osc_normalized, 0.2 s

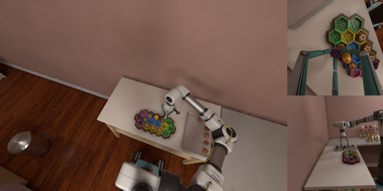R 507 -14 112, -1 -1 -100, -50 87 0, 31, tips 0 -22 199, 20 11 199, -18 11 200. Base. Camera 63 17 1087, 48 19 -86, 35 -94 0

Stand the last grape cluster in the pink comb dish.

[-0.041, 0.301, 0.055, 0.000, 0.000, 0.000, 0.81, 0.000, 0.000, 0.000, 0.000, 0.000, 0.000, 0.000, 0.000, 0.000, 0.000, 0.000, 0.000]
